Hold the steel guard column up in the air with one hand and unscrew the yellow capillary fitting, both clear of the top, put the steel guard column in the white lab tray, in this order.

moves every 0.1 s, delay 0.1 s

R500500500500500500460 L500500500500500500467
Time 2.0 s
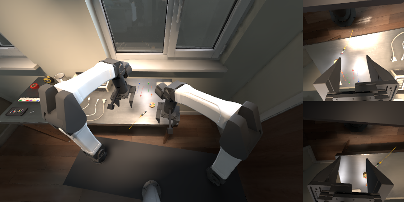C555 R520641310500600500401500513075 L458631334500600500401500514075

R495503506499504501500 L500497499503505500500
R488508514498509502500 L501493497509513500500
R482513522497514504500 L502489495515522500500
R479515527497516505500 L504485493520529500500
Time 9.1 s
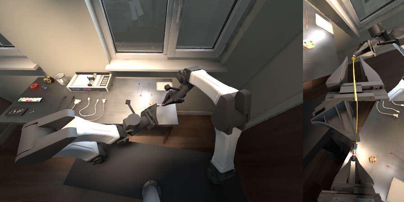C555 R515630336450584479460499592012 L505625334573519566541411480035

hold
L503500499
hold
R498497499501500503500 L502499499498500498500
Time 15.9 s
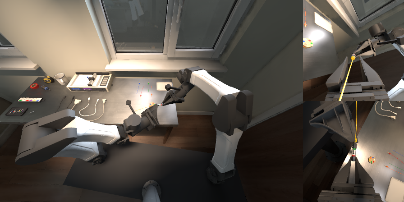C555 R515629336448583480461497592012 L506625334573519566540411480035

L498499499501501500465
R500501500
hold
hold
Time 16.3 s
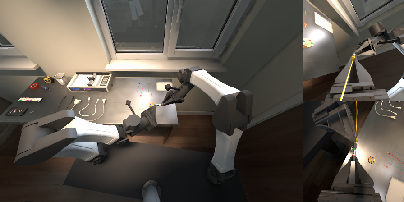C555 R515630336448583480461497592012 L505625333573519565541411480008

L500498500498499498500
R500501500505501502500 L500499500484494493500
R500501501511504505500 L499499501467488486500
R499499500517506507500 L499499501454483480500
R499499499519507508500 L499499499447480478500
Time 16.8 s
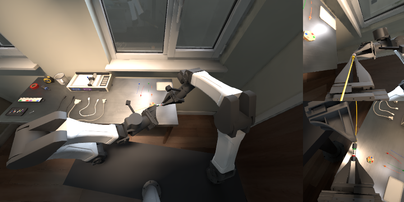C555 R515630336445583486463491592012 L505626333571526566534406501008

R500498499519507509500 L498499498444479477500
R499498499519508509500 L498500498443479477500
R499498499519508509500 L498501498442479476500
R500499500519509509500 L498501498441479476500
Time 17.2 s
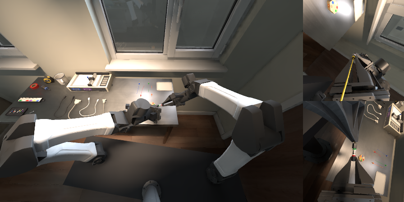C555 R515630336437577512472464589012 L505626333566549556499426567008

R500499500519509509500 L498502498442478477500
R500499501519509509500 L498502498441478478500
R501500501519509509500 L498502499442478478500
R501500502519509509500 L498501499442478477500
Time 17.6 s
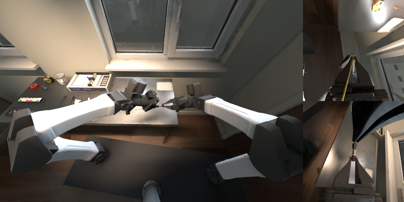C555 R514630336431562536486439578012 L505626332573561531464496593008

R502500502519509508500 L499501499442478477500
R502500502519509508500 L499501500441478477500
R502500502520510508500 L500500501442478477500
R502500502520510508500 L500500501442479477500
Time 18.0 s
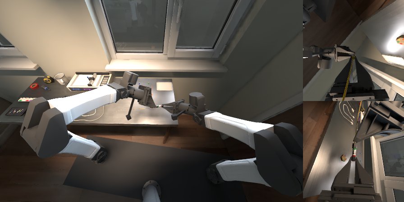C555 R514629336429542556501421561012 L505626331585551508453569555008

R502501502519509508500 L500500501442479477500
R502502501519509508500 L500500501443480477500
R502501501518508508500 L500499500448482478500
R503500501515507506500 L499498499456485481500
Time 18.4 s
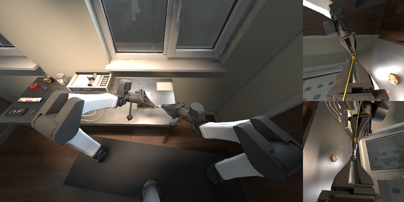C555 R514629336433514573518408535012 L506627332597524505479593471008

R502500501509505504500 L499497498472491488500
R502500501504503502500
R502501501
L499499499499501499500
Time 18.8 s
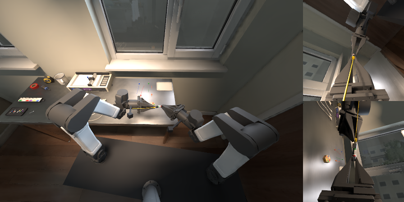C555 R514629336435503576524406524012 L506626332599513511496581441008

hold
hold
L499499499499501499516
hold
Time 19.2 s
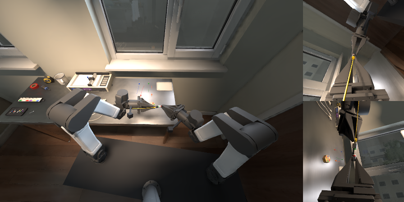C555 R514629336435503576524406524012 L506626332599513511496581441008

hold
hold
R501501501499501499500 L500499499503502501511
R501501502494499497500 L501500499517507507500
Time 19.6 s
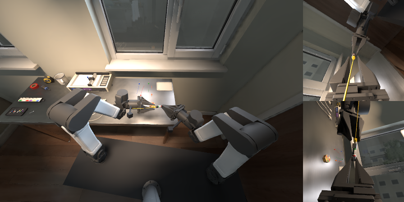C555 R514629336436503576524406524012 L506626332599513510496581441024

R501500501489496495500 L501501500533512513500
R500499501484494493500 L499500500547517519500
R500499500481493492500 L497499498554520522500
R500499500480493492500 L496498498557521524500
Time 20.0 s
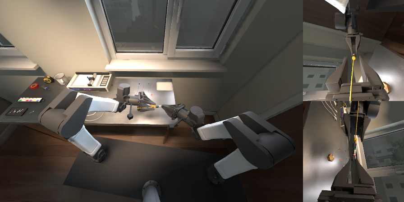C555 R515629337433520571516409539012 L506627332596528504473595483035

R500499499480492492500 L497499499558521524500
R500499499480492492500 L497499500559521525500
R500499499480492492500 L497498501559521525500
R500499499480492492500 L497498502558521524500
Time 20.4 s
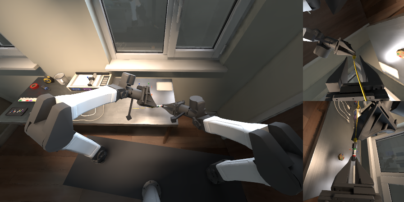C555 R515630337430544556501422563012 L505627331584553510452566558035

R500498499480492491500 L497498502559521524500
R500499499480492491500 L498497502559521524500
R500499498480492492500 L498497502558520524500
R500500498480492493500 L499497503558520524500
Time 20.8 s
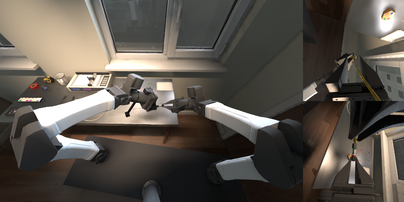C555 R515630336432562538488439578012 L504626332573562529462501592035

R499499499480492492500 L500497503559520524500
R499499499479491492500 L501497503560521524500
R500499499479492492500 L501497503559520524500
R500500498479492493500 L502497502558520523500
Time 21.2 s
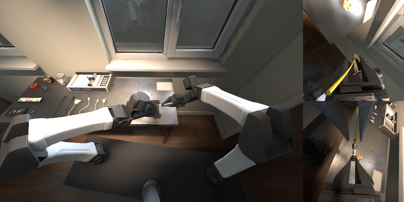C555 R515630336437577513474463589012 L504626333566551555497428570035

R500499498480492493500 L502497501557520523485
R500499499483493493500 L501498501551518520500
R500499499486495495500 L500498500541514516478
R500500500491497497500 L500498500525508510500
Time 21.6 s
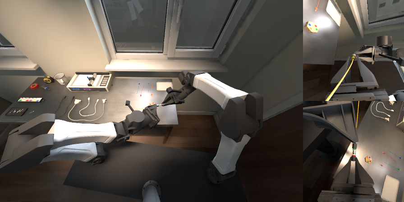C555 R515630336445583487463490592012 L505625334571527566533406503020

R500501500
hold
R500501501501500500500 L500498500499499498500
R500501501506502502500 L500498500485495493500
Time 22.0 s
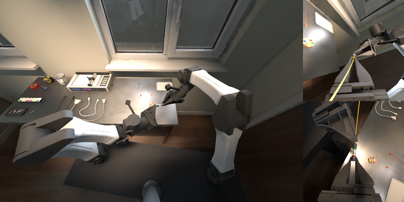C555 R515630335448583479460498592012 L505625334573519566541411481008

R500500501512504505500 L499499501468488486500
R499499500517506507500 L498498500454483480500
R499499500519507508500 L498498499447480477500
R500499500519508508500 L498499498443479476500
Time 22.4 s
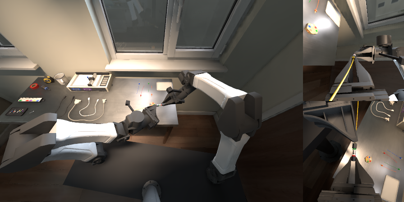C555 R515630336443582492465484592012 L505626334569531565527405517008

R500499500519508509500 L499499498443479476500
R500499500519508509500 L499500498443479477500
R499499500519509509500 L499500498443479477500
R500499500519509508500 L499501499443479477500
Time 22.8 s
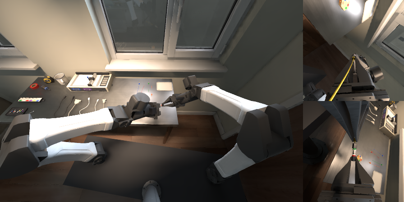C555 R515630336435573518476457587012 L505626333567555550488441580008

R501500501519509508500 L499501499442478477500
R502500502519509508500 L499501499441478477500
R502501502519509508500 L500501500442478477500
R502501502520510508500 L500502501442478477500
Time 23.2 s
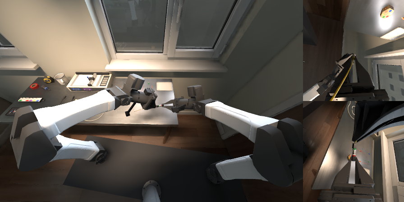C555 R514629336429558541490434575012 L505626332576561524458517589008

R502501501520509508500 L500501501442478477500
R502501501520509508500 L501501502442478477500
R502501501519509508500 L502501502443479477500
R502502501519509508500 L502501503443479477500
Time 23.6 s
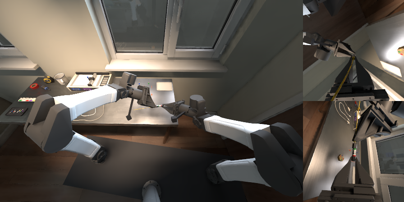C555 R514629336429536561506417555012 L506626331589546505456582537008

R502501500519508508500 L501500502444480477500
R502500500518507507500 L501499501449482479500
R501500500515506507500 L500498501456484482500
R501499500510504505500 L499498500472490488500
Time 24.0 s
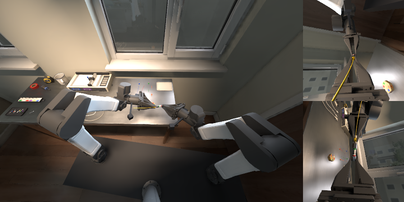C555 R515629337434512574519407532012 L507627332598521505482591464008

L499498500487496494500
hold
hold
L499499499500500499516
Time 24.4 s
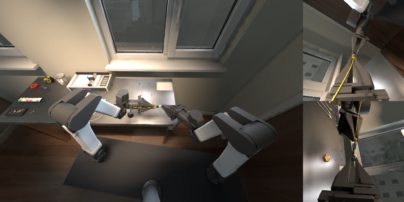C555 R515629337436503577524406524012 L506627332599513510496581441008

hold
hold
hold
R500499500499500500500 L500500500502501501511
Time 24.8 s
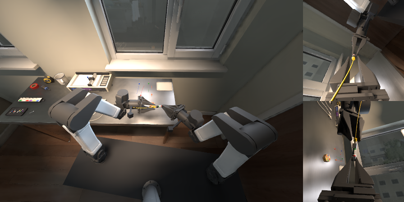C555 R515629337436503577524406524012 L506627332599512510496581441024

R500500500494498498500 L500500500516506507500
R500500500489496495500 L499500499533512514500
R499499500484494493500 L498499498547517519500
R499499500482493492500 L496499498554520522500
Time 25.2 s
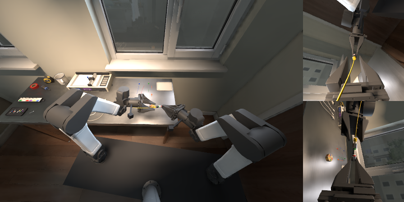C555 R515630337434513574519408533012 L506627332597522506482592466035

R500499500480492492500 L495498499557521524500
R500499500480492492500 L495498499558521525500
R500499499480492492500 L496499499558521525500
R500498499480492491500 L496498500559521525500
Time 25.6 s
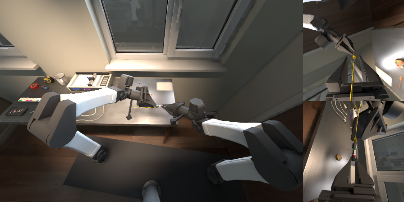C555 R515630337431535563507417555012 L505626332590544505457584532035

R500498499480492491500 L497498501559521524500
R500498499480492492500 L498497502559521524500
R500499499480492492500 L498497503558520524500
R500499498480492492500 L498498502558520524500
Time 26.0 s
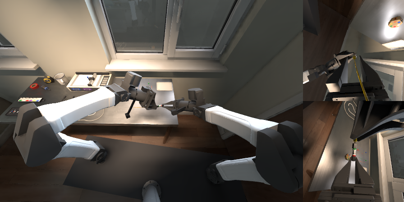C555 R515630337431558543492434575012 L504626332576561523457521588035

R500499498480492492500 L499498503559521525500
R500499498480492492500 L500497503559521524500
R499499499480492492500 L501497503559520524500
R499499499479492492500 L501497502558520523500
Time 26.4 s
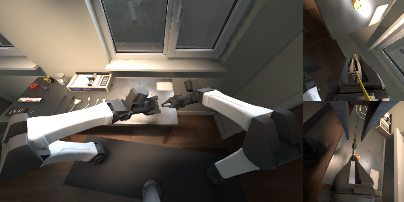C555 R515630336435574520478457587012 L504626333567556549487443581035

R500500499479492493500 L502497502558520523500
R500500498480492493500 L502497502557520523485
R499499498482493494500 L501497501551518521500
R500499499486495495500 L500498500541514517476
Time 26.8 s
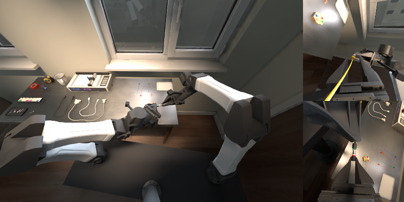C555 R515630336443582493465484592012 L505625333569533565526405520024

R500500500491497497500 L500498499525508509500
hold
hold
R500501501501500500500 L500498500499500498500
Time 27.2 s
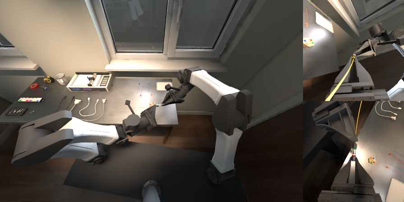C555 R515630335448583479460498592012 L505625333573519566541411481008

R500501502506502502500 L500498501485495493500
R500501502512504504500 L500498501468488486500
R500499501517506507500 L499497501454483480500
R500499500519507508500 L499498499447480477500
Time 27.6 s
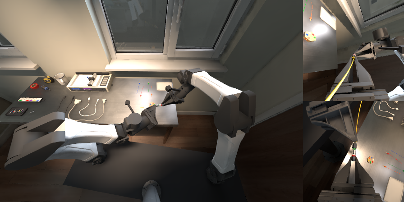C555 R515630336445582486463491592012 L505626334571526566535406500008

R500499499519508508500 L499499498444479476500
R500499499519508508500 L499499497443479476500
R500499500519509509500 L499499497443479476500
R500499501520509509500 L499500498442479476500
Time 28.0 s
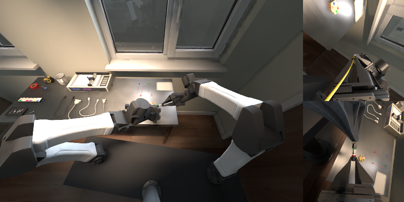C555 R515630336436575514474461588012 L505626333567552553494433574008

R501500502520509509500 L499501499442478476500
R501500502519509508500 L499501499442478477500
R501501502519509508500 L500501499442478477500
R502501502519510508500 L500501500442478477500
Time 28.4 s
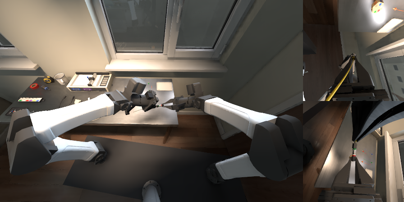C555 R514629336430560539488437577012 L505626332574562527461507592008

R502501501520510508500 L501501501442478477500
R502501501519510508500 L501501501442478477500
R502501501519509508500 L502500502442478476500
R502501501519509508500 L502500503442478476500
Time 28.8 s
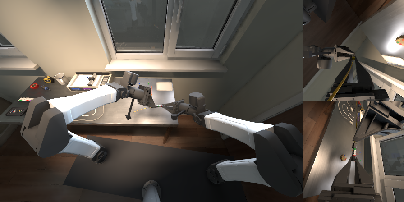C555 R514629336429542557502421561012 L505627331585552508453569555008

R502501501519509508500 L502500503443479476500
R502501501519509508500 L502500503444480477500
R502501501518507508500 L501499502449482479500
R501500500515506507500 L500498501457485482500
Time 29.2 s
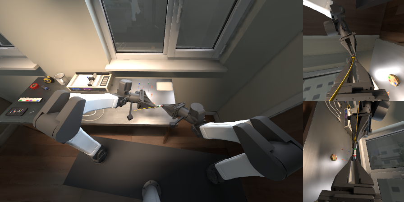C555 R514629336433518572516409538012 L506627332596527504475594479008

R501499499510504504500 L499498500473491488500
L499498499487496494500
hold
hold
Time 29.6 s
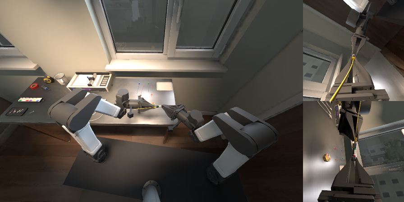C555 R515629337436504577523406524012 L506627332599513510495581441008

R500500500 L500499500500500499516
hold
R500499500
hold
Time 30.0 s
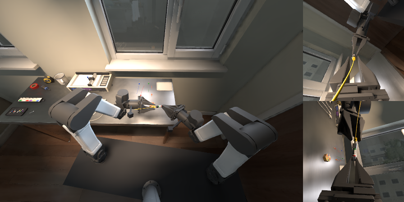C555 R515629336436504577523406524012 L506627332599512510496581441024

R500499500500500500500 L499500500503501501511
R500499500495498498500 L499501499517506507500
R500499500489496496500 L499500499533512514500
R499499500484494494500 L498499498547517520500
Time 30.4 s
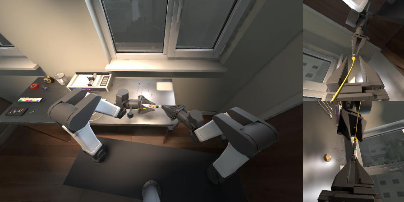C555 R515630336436506576522406526012 L506627332599515509492584447035

R500500500481493492500 L496499497553520522500
R500499500480492491500 L495498498557521523500
R500499500480492491500 L496498499558521524500
R500499499480492492500 L496498500559521525500
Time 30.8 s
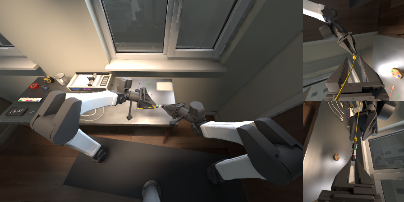C555 R515630337432529567511413549012 L505627331593538503462592513035

R500499499480492492500 L496498500558521525500
R500498499480492492500 L497498501558521524500
R500498499480492492500 L497498502558521524500
R499499499480492492500 L498498502558520524500
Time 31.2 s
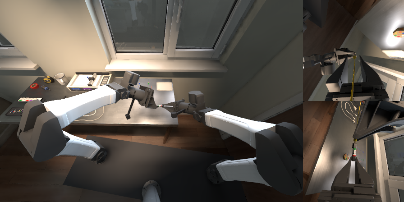C555 R515630337431555546494431572012 L504626331578560520455531584035

R499499499480492492500 L498498502559520524500
R500499498480492492500 L499497503559520524500
R500499498480492492500 L500497504559521524500
R500499498479492492500 L501497503559521524500
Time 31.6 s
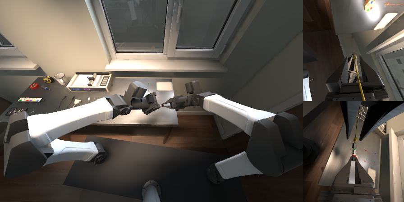C555 R515630336435572523480454586012 L504626332567558546482452586035

R500499499479492493500 L501497502559520523500
R500499499479492493500 L502497502559521524500
R499499499480492493500 L502497502557520523485
R499499499482493493500 L502497501550517520500
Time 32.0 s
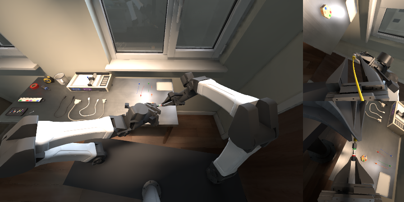C555 R515630336442581496467481592012 L505625333568536564522407529035

R500500499486494494500 L501498500541513516467
R501500499492496497500 L500498500525508510500
R500501499496498499500 L500497499512504504500
hold
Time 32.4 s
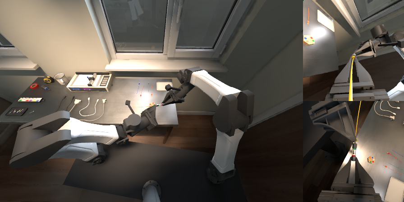C555 R515630336447583480461497592012 L505625333573520566540410483008

R501502500501500500500 L500498500499500498500
R501501501506502502500 L500498501485495492500
R500500501512504504500 L500497501468488485500
R500499500517505507500 L499497501454483480500
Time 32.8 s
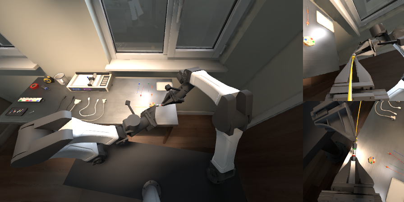C555 R515630336447583482462496592012 L505626333572522565539409487008

R500499499519506508500 L498497499447480477500
R500499498519507509500 L498498498444479476500
R500499499519507509500 L498499498443479476500
R499499499519507509500 L498500498443479477500
